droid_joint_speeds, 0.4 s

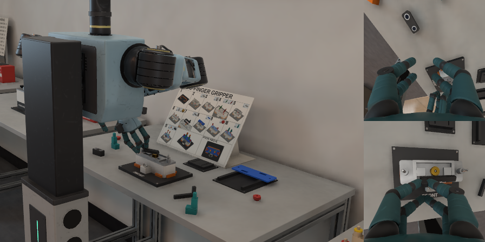R joints 83 -21 -112 94 -113 91 29, 289 116 918, 37 -18 -91, -2 -98 18, 6, tips 18 -11 130, 19 11 130, -19 5 128, -19 -5 128. L joints 89 97 -110 138 -96 73 18, 283 299 953, -7 -16 -98, 93 -38 0, 32, tips 19 24 131, 19 -24 131, -19 -24 131, -19 24 131. Torso joints 772. Base. Camera -663 -1141 1422, 66 71 -25, 74 -67 4

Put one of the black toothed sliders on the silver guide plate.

[-0.14, 0.03, 0.03, -0.02, -0.10, 0.07, -0.05, 1.00, 0.000, 0.000, 0.000, 0.000, 0.000, 0.000, 0.000, 0.000, 0.000, 0.000, 0.000, 0.000, 0.00, 0.00, 0.00, 0.00, 0.00, 0.00, 0.00, 0.71, 0.000, 0.000, 0.000, 0.000, 0.000, 0.000, 0.000, 0.000, 0.000, 0.000, 0.000, 0.000, 0.001, 0.000, 0.000, 0.000]
